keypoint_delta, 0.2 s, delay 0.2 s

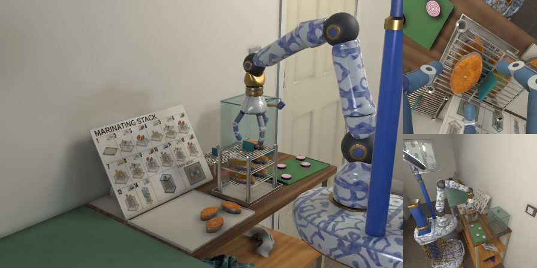R 173 512 1559, 1 100 -1, -65 0 -76, 82, tips 0 -50 147, 43 25 146, -42 24 146. Base. Camera 704, 0 30 95, 100 1 0

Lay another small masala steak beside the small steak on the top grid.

R470467432488500514510500487t500500499i500500500m500500500 B500500500
